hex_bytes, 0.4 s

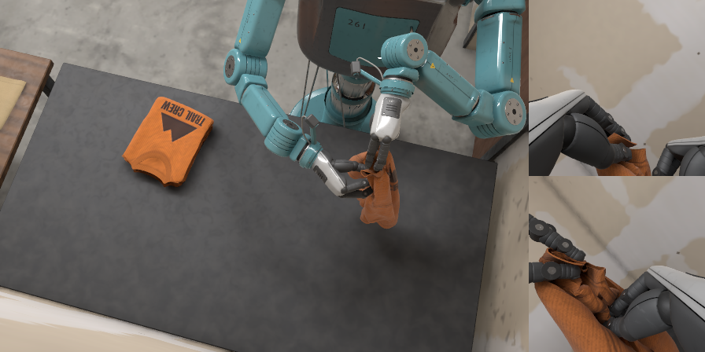R 219 1110 356, 99 9 5, 5 0 -100, 0, tips 15 37 126, 21 52 126, 4 52 126. L 194 1017 359, -13 82 -56, 16 58 80, 0, tips 13 -36 125, 22 -50 126, 4 -50 127. Base. Camera 1528, -2 95 31, 100 2 0

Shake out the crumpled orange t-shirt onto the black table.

85B7946707546FD811FFF800800800800800800800800800800800800800800800FFF800800800800800800800800800800800800
